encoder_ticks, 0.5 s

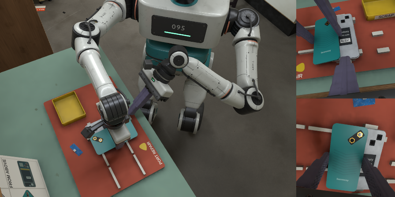R joints 106 10 -101 49 -73 106 86, 554 -138 40, -15 -14 -98, -72 -66 21, 73. L joints 71 12 -61 115 -128 89 41, 452 -102 52, 46 -50 -74, -74 -67 0, 0. Torso joints 201. Camera 931 60 870, -55 -12 -83, -23 97 1
3255,2157,894,2609,1213,3251,3024,73,2859,2185,1356,3358,590,3061,2509,0,201

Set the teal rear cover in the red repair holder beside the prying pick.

3261,2158,898,2609,1215,3255,3025,63,2859,2185,1356,3358,590,3061,2509,0,201
